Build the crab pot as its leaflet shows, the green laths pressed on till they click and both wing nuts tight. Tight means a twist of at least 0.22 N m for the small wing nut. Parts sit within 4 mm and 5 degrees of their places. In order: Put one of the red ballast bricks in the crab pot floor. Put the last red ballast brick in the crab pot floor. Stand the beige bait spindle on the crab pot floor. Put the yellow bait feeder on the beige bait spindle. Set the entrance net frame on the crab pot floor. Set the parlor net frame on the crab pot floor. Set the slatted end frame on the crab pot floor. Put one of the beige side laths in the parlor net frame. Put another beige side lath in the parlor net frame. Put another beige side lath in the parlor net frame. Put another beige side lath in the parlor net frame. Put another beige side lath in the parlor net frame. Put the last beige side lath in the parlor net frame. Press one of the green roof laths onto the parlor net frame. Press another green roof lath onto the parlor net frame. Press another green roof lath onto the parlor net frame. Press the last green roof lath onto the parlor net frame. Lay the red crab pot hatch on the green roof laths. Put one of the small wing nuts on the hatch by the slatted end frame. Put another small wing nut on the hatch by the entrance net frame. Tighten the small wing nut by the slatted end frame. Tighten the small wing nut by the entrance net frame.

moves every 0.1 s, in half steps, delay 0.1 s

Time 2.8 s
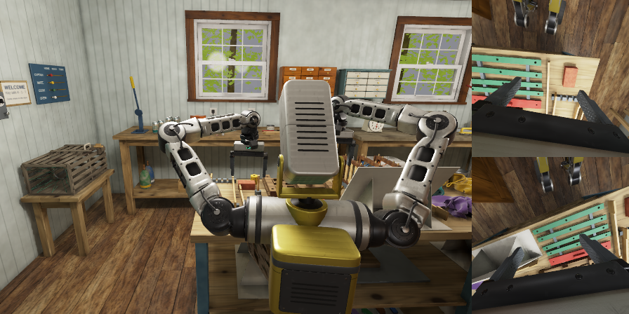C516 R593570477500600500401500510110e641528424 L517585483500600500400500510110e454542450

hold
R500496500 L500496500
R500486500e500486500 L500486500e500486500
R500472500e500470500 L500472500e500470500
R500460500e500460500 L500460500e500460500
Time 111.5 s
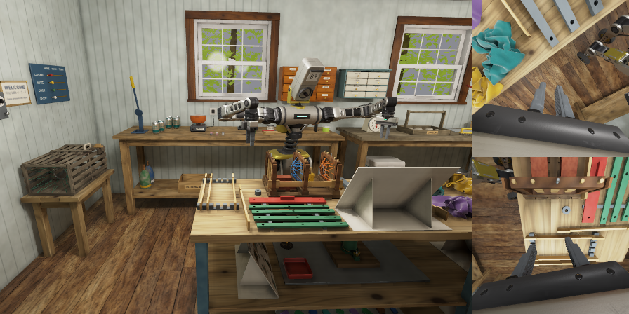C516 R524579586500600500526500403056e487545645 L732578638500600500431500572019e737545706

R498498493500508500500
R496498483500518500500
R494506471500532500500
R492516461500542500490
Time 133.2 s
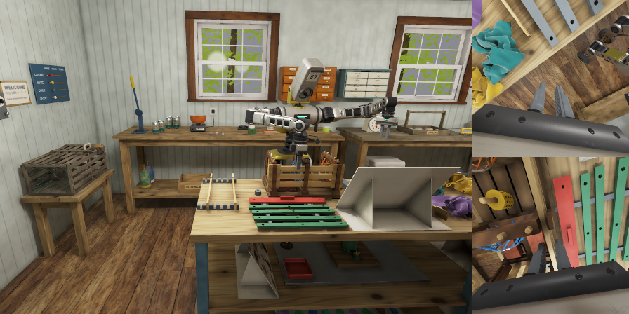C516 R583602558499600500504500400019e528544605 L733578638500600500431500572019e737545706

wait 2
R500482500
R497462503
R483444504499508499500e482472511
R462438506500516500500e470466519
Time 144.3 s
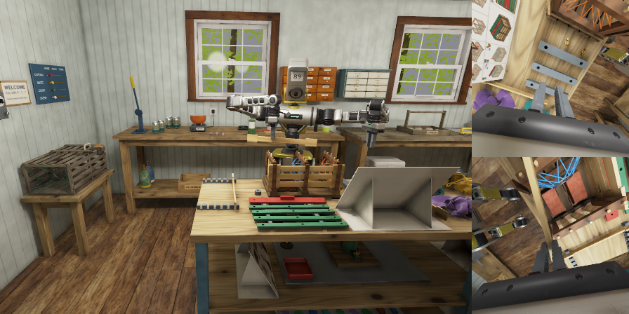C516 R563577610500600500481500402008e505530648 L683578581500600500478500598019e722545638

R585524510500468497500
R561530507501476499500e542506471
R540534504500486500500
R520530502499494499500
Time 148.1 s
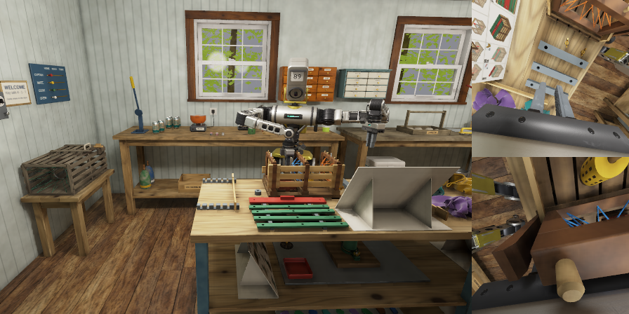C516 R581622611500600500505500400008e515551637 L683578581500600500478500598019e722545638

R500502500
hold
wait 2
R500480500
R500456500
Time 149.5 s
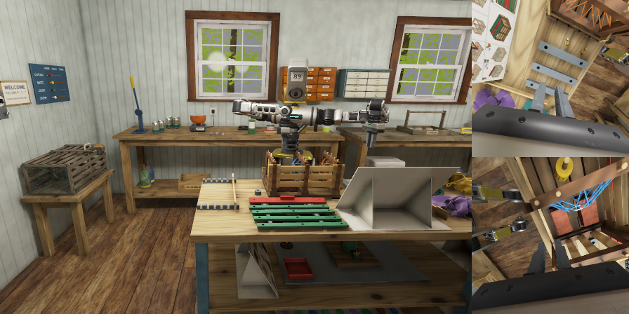C516 R569588606501600500481500402019e508534644 L683578581500600500478500598019e722545638

R413492465500550500500
R413498465500550500500
R413504465499550501500
R412508466500550503500
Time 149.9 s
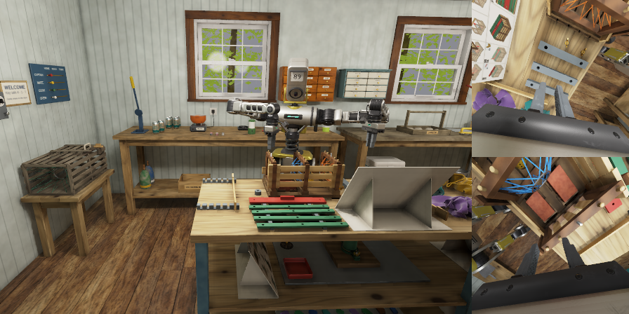C516 R550587599501600500445500416046e499535651 L683578581500600500478500598019e722545638

R415512466501550501500e478500521
R415516466500548500500
R415520466499548501500
R415526466499550501500
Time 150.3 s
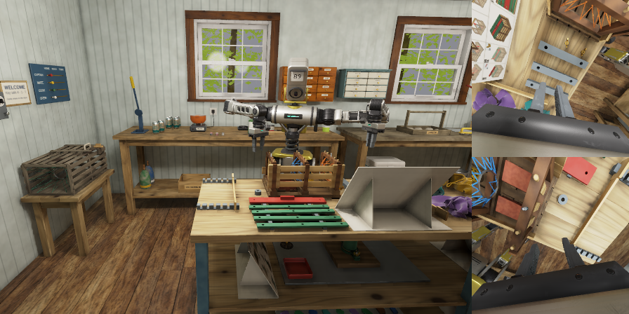C516 R533590592501600500421501439046e496536654 L683578581500600500478500598019e722545638

R416532465500548500500
R418540466500546500500
R419548467499546501500
R425556470499544501500
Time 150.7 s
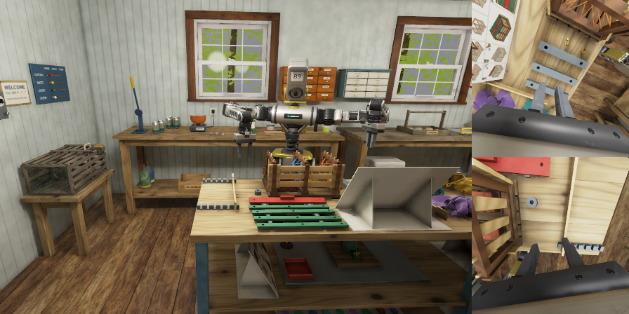C516 R512599584500600500403500476046e495542654 L683578581500600500478500598019e722545638

R441568476500536500500
R459574482500524500500
R477564490499512501500
R493544496
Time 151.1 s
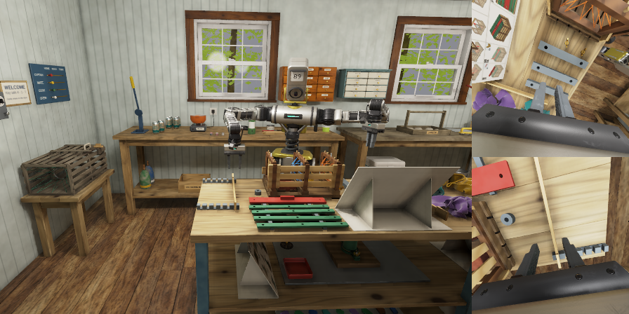C516 R502613581501600501400501495046e496548652 L683578581500600500478500598019e722545638

R500522500
hold
hold
hold
hold
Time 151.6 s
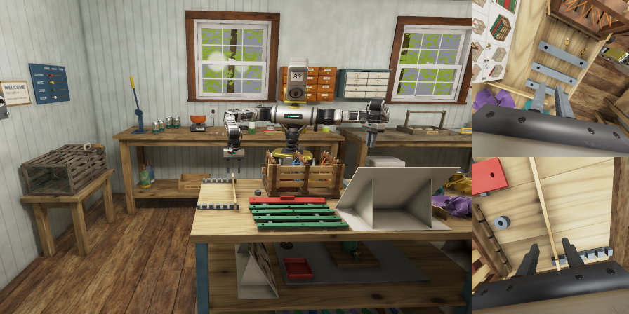C516 R502617580500600500400500496046e496551651 L683578581500600500478500598019e722545638

R501514499500500500476
R501532499
R500550500
R500560500
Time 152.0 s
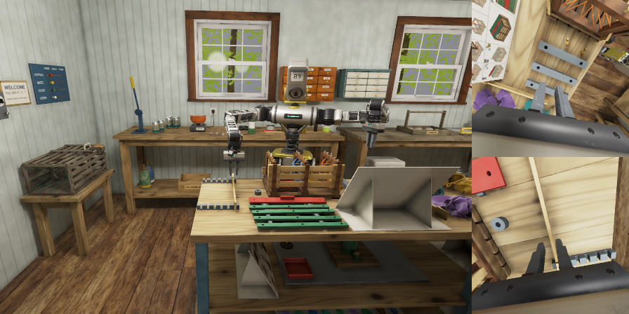C516 R502623580500600500400500496022e497554651 L683578581500600500478500598019e722545638

R500556500
R500544500
R500534500
R500528500
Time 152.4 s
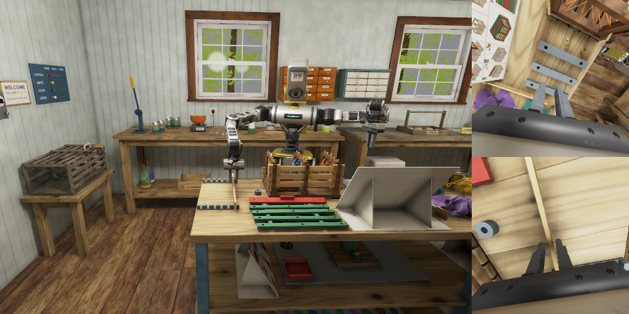C516 R502634580500600500400500496022e499559650 L683578581500600500478500598019e722545638

R500516500
hold
R500500500
R500500500500502500478
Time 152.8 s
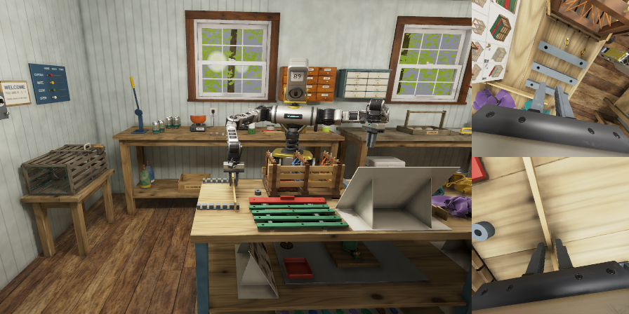C516 R502636580500600500400500496022e499560649 L683578581500600500478500598019e722545638

hold
hold
hold
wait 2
R500484500
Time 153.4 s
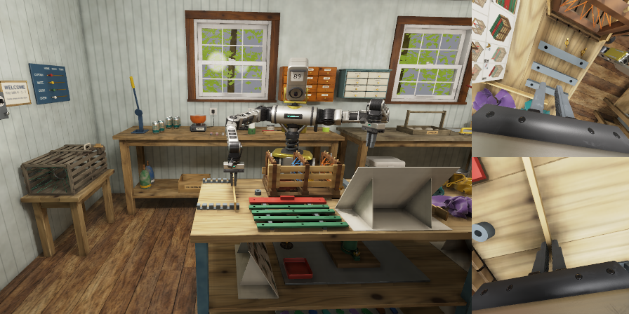C516 R502636580500600500400500496008e499560649 L683578581500600500478500598019e722545638

R500464500
R500448500
R500436500500498500500
R506414503500494500500
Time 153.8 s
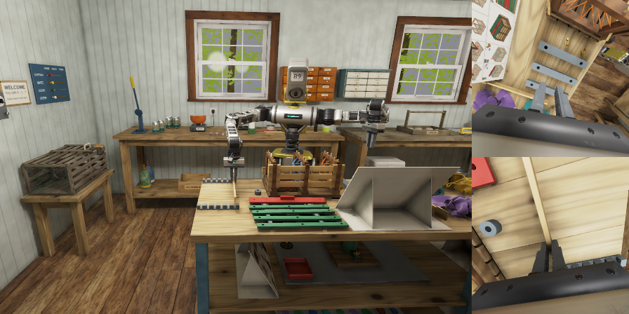C516 R502626580500600500400500496008e497555651 L683578581500600500478500598019e722545638

R516396506500490500500
R532392513500484500500e489440515
R546398518500474500500
R556410524501466499500
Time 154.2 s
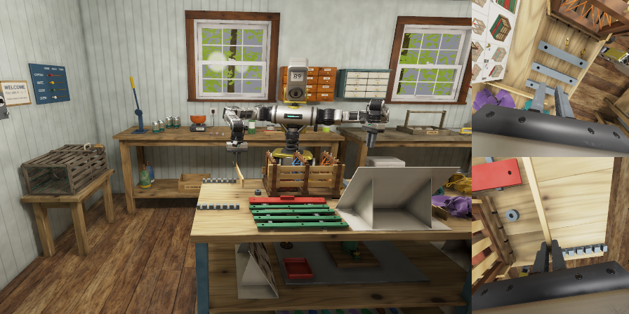C516 R509603583500600499401500483008e495543654 L683578581500600500478500598019e722545638

R567422528501462499500
R571436529500460500500
R574446529500458500500
R577454532501456499500
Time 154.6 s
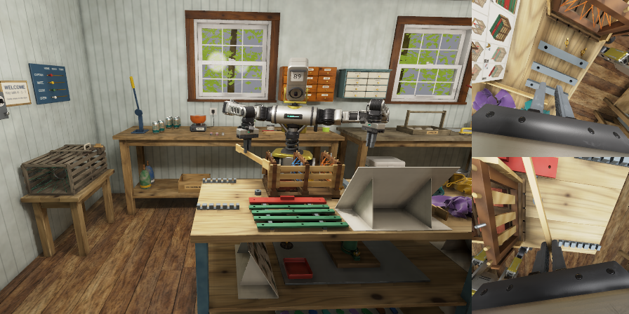C516 R522589588500600499410499457008e495537655 L683578581500600500478500598019e722545638

R579458531501456499500
R579466531500456500500
R581472533500454500500
R581478533500454500500
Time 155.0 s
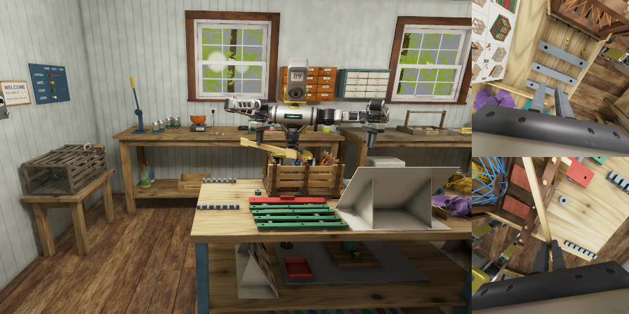C516 R539581595500600500429500429008e497533654 L683578581500600500478500598019e722545638

R581480533501454499500
R582486534501454499500
R582492534500454500500e533484479
R582498534500452500500
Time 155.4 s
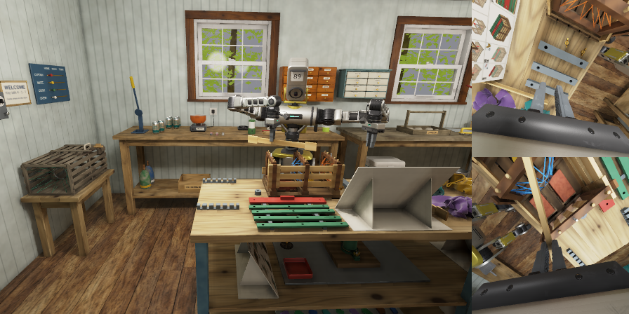C516 R558577602500600500459500409008e502530650 L683578581500600500478500598019e722545638

R581502533500454500500
R578512530501456499500
R569522528501460499500
R549532520501472499500
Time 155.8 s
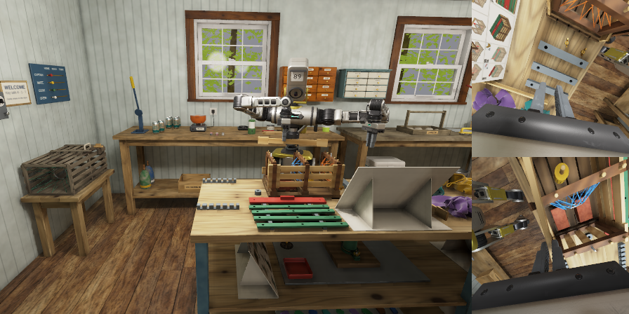C516 R575579609500600500493500400008e511529644 L683578581500600500478500598019e722545638

R529536513499484499500
R513532506499492499500
R504524501
R500512500
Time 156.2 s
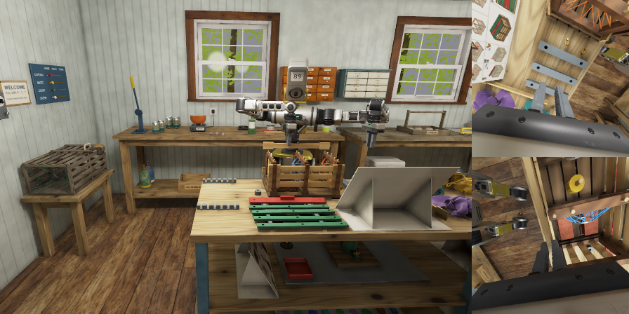C516 R581586612500600500504500400008e515532640 L683578581500600500478500598019e722545638

hold
R499500499
hold
hold
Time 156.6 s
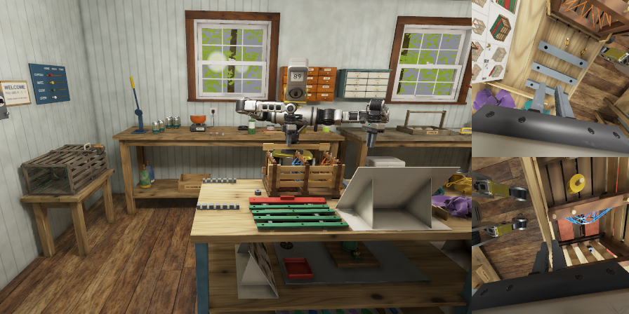C516 R581587612500600500504500400008e515533640 L683578581500600500478500598019e722545638

R500502500
hold
R500506500
R500510500
R499510499
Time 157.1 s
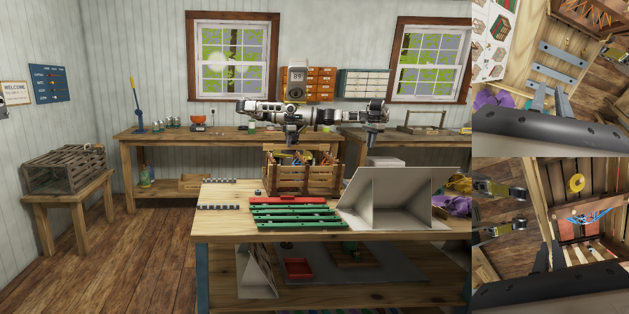C516 R581587611500600500504500400008e515533640 L683578581500600500478500598019e722545638

R499508499
R500510500
R500510500
R501510499
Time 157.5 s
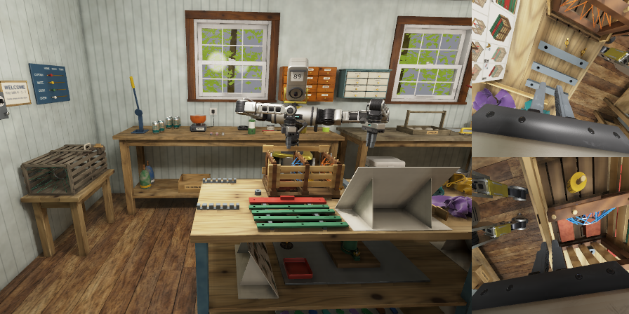C516 R581590611500600500504500400008e514535640 L683578581500600500478500598019e722545638

R501510499
R500510500
R499510499
R499510499
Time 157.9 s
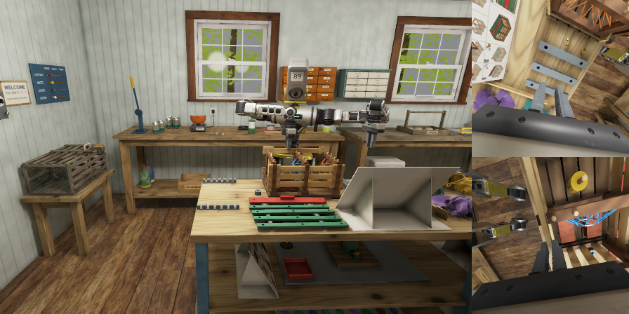C516 R581592611500600500504500400008e515536640 L683578581500600500478500598019e722545638

R500508500
R500504500
hold
hold
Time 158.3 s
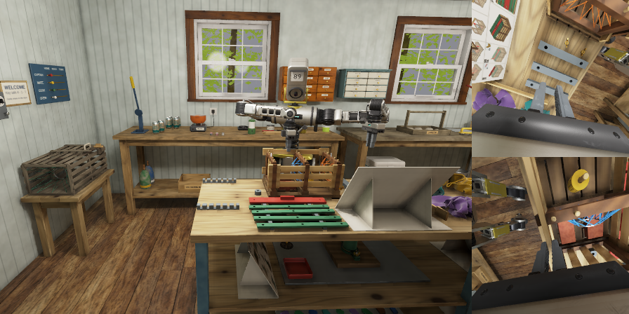C516 R581594611500600500504500400008e514537639 L683578581500600500478500598019e722545638

R500514500
R500532500
R500550500
R501562501
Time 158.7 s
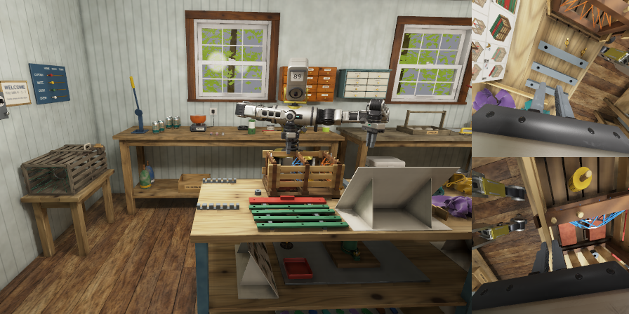C516 R581600611500600500504500400008e514540639 L683578581500600500478500598019e722545638

R501558501
R500548500
R500532500
R500520500500500500511
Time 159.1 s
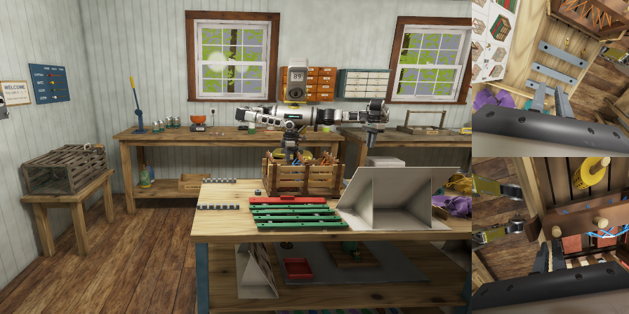C516 R581611611500600500504500400008e515545638 L683578581500600500478500598019e722545638

hold
hold
hold
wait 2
R500482500 L510498498500492500500
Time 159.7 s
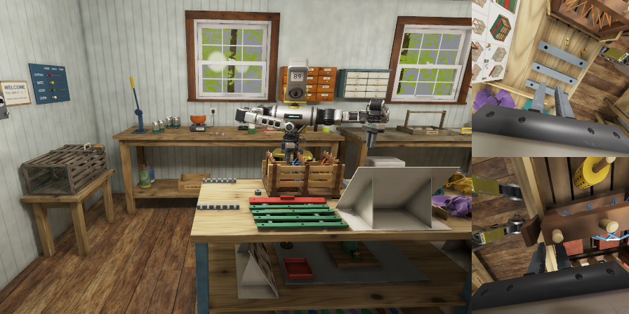C516 R581612611500600500504500400019e515546638 L683578581500600500478500598019e722545638

R497462500e496474504 L524498495500482500500
R483440498e486462512 L540508488500472500500
R463424496 L554520485500460500527
R432422492 L564532480500452500500
